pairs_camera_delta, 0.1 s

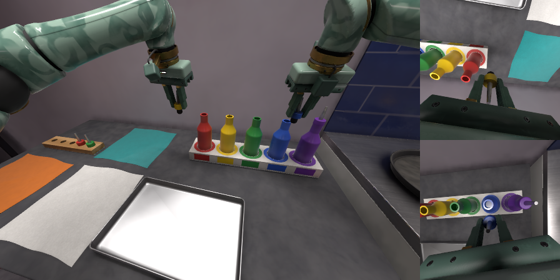R 241 -77 387, 1 65 76, 100 4 -5, 27. L -98 -113 437, 8 66 75, -94 -20 28, 27. Base. Camera 1234, 0 -82 -57

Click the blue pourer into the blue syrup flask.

R: position x=+1 y=-5 z=+7 rotation rx=+0.2 ry=+0.0 rz=+0.0 grip=-27 | L: position x=+45 y=-2 z=+3 rotation rx=+0.0 ry=+3.2 rz=+1.6 grip=-26 | base forward=+0 left=+0 turn_left=+0.0
